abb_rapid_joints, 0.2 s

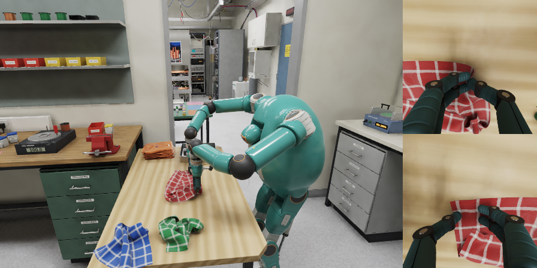R joints 81 48 -85 95 83 -71 -33, 461 -134 17, 0 2 -100, -14 99 2, 29, tips 0 -24 145, 12 22 147, -12 23 146. L joints 69 41 -64 97 -108 89 154, 449 109 35, -1 -1 -100, 3 100 -1, 0, tips 0 3 141, 12 -7 144, -12 -6 144. Torso joints 481. Base. Camera 526 1110 668, -10 -94 -32, -99 11 -2
T_ROB_R: MoveAbsJ [81.2,47.6,-85.1,94.7,82.6,-70.8,-33.1], vmax, fine, tool0;
T_ROB_R: g_MoveTo 29.3;
T_ROB_R: Set_thumb [0.0,-23.8,145.1];
T_ROB_R: Set_index [11.5,22.4,146.5];
T_ROB_R: Set_middle [-11.5,22.9,146.5];
T_ROB_L: MoveAbsJ [68.6,41.4,-63.6,96.6,-108.3,89.0,154.3], vmax, fine, tool0;
T_ROB_L: g_MoveTo 0.0;
T_ROB_L: Set_thumb [0.0,3.1,140.6];
T_ROB_L: Set_index [11.5,-7.3,144.4];
T_ROB_L: Set_middle [-11.5,-6.3,144.1];
Set_torso [481.3];
Set_base [0.0,0.0,0.0];

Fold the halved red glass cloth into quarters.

T_ROB_R: MoveAbsJ [81.0,47.7,-85.2,94.6,82.6,-70.4,-33.2], vmax, fine, tool0;
T_ROB_R: g_MoveTo 3.1;
T_ROB_R: Set_thumb [0.0,-8.4,139.5];
T_ROB_R: Set_index [11.5,9.4,142.4];
T_ROB_R: Set_middle [-11.5,9.9,142.3];
T_ROB_L: MoveAbsJ [68.8,41.5,-63.5,96.7,-108.3,89.0,154.4], vmax, fine, tool0;
T_ROB_L: Set_thumb [0.0,-15.4,129.2];
T_ROB_L: Set_index [11.5,11.5,135.0];
T_ROB_L: Set_middle [-11.5,10.9,134.7];
